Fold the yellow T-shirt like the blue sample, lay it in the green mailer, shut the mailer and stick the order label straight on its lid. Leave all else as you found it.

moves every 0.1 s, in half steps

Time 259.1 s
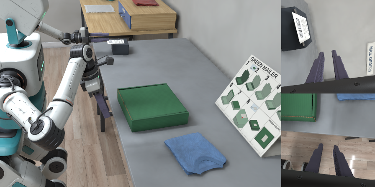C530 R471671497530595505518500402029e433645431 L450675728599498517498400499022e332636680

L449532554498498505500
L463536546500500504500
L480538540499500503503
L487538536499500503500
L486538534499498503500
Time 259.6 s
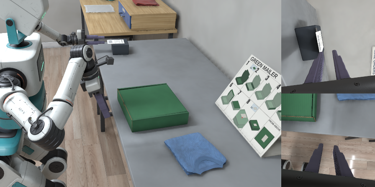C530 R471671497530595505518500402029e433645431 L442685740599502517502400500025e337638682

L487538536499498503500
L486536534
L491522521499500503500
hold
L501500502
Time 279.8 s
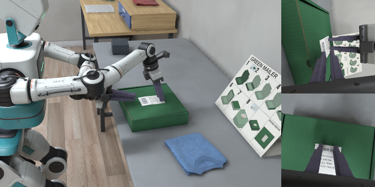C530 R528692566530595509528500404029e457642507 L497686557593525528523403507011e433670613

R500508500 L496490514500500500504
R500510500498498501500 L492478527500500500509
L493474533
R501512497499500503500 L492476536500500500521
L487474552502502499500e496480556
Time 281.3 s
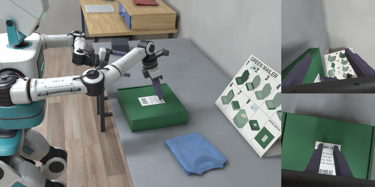C530 R526690565529595508529500404029e458641505 L493668607595522521522403505099e411657666

R481502494 L505490570501504497514
R481500494 L504490572
R481500494 L504488572500502500515
R481502494 L506488571500504500500
R484502495 L506490567
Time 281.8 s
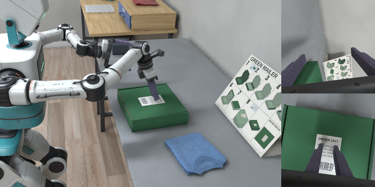C530 R521690564529595508529500404029e459643499 L494665626596521517521402504128e391652679

R489504497 L503494541499502498500
R497506499 L500498513
R500508500
R500508500
R500508500
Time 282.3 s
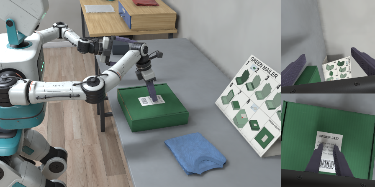C530 R520692563529595508529500404029e459644497 L494664632596521516520402504128e385652682

R500508500
R500508500
R500510500
hold
hold
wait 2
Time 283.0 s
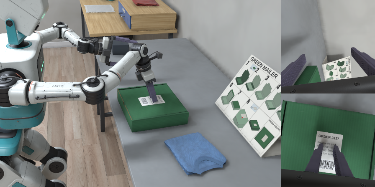C530 R520693563529595509529500404029e459645497 L494665632596521516520402504128e385652682

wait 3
R499504498
R499496498
R497490499
R496484500
R482488496
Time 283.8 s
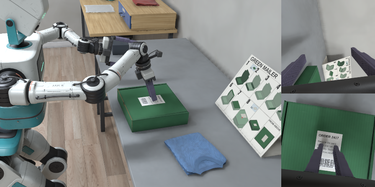C530 R519690563529595509529500404029e459644497 L494665632596521516520402504128e385652682

R467496488
R459500486500502500500
R462502488
R477506494500500500500
R492508497
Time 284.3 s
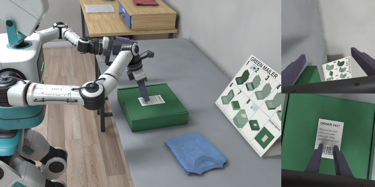C530 R510691560530595509528500404029e459646489 L494665632596521516520402504128e385652682

R500510500
R500510500
R498508501
R500508500
R500510500
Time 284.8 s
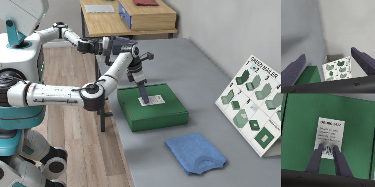C530 R510693561530595509528500404029e459647489 L494664632596521516520402504128e385652682

R500512500
hold
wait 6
R500494500
R500476500
R501460502
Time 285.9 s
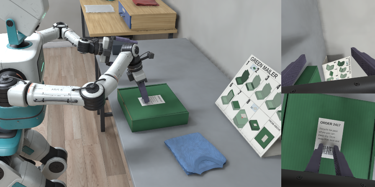C530 R510691560529595508528500404029e459646489 L494665632596521516520402504128e385652682

R501458497501500502519
R512460471
R523460445500500500539
R526458432
R526458432500500500540
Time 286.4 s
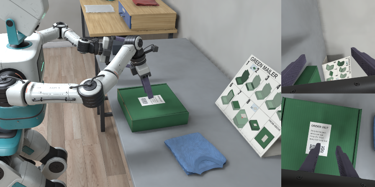C530 R514679551529595509528500404054e459640484 L494664632596521516520402504128e385652682

R528460433500500500534
R528460433500500500535
R527462431
R528460433498500501520
R526460434
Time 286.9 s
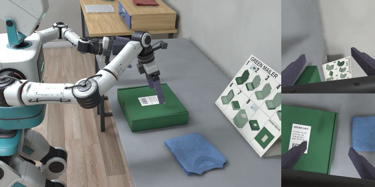C530 R522668532528595509529500404128e457635475 L494665632596521516520402504128e385652682

R525464440
R516478462
hold
R500500500499500498500
hold
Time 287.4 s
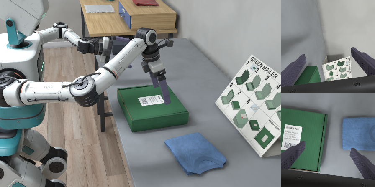C530 R525663523529595509529500404128e456632472 L494665632596521516520402504128e385652682

hold
hold
hold
hold
hold
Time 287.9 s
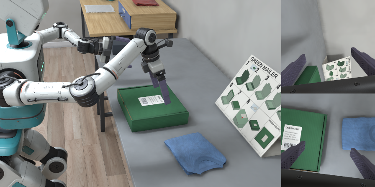C530 R525663523529595509529500404128e456632472 L494665632596521516520402504128e385652682

hold
hold
hold
hold
hold
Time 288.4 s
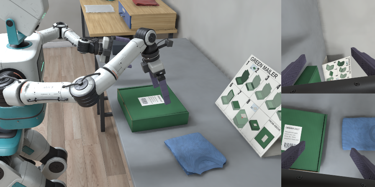C530 R525663523529595509529500404128e456632472 L494665632596521516520402504128e385652682

done
